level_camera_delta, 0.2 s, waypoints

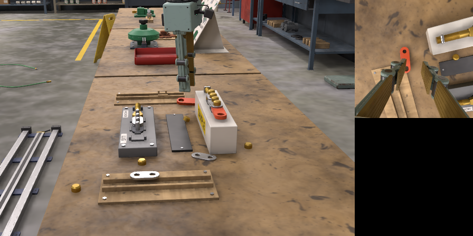R 28 357 1323, 6 100 8, -30 9 -95, 41. Camera 1303, 0 34 94, 100 0 0

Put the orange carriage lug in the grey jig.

R522519520502481495500
